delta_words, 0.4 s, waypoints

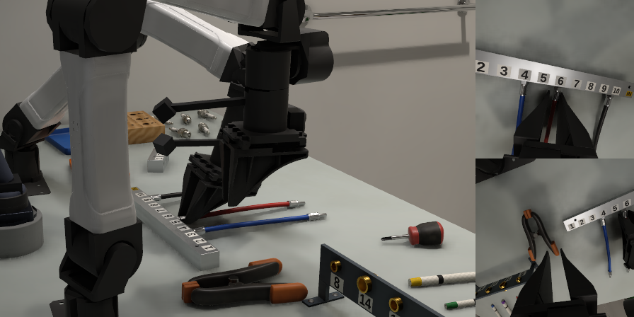R -3 358 983, -2 100 -1, -30 0 95, 21. L -72 454 1153, -29 96 -3, -49 -12 86, 19. Camera 1278, 1 30 95, 100 -2 0

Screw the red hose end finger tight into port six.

R right 0 tipaway 0 open 1 L left 1 away 1 tipaway 0 close 18
